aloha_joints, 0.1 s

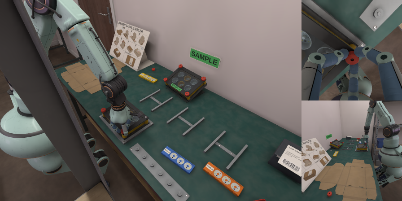R joints 58 27 121 17 28 98, 192 -356 67, 0 0 -100, -99 -17 0, 19, tips 0 -15 145, 16 5 146, -15 14 146. Torso joints 227. Base. Camera -35 -849 694, 48 59 -65, 76 -65 -4
[1.010, 0.463, 2.109, 0.296, 0.496, 1.707, 0.13, 0.000, -0.015, 0.145, 0.016, 0.005, 0.146, -0.015, 0.014, 0.146, 0.227, 0.000, 0.000, 0.000]

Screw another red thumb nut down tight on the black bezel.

[1.013, 0.461, 2.114, 0.304, 0.490, 1.700, 0.13, 0.001, 0.008, 0.131, -0.022, 0.005, 0.123, 0.013, -0.017, 0.118, 0.227, 0.000, 0.000, 0.000]
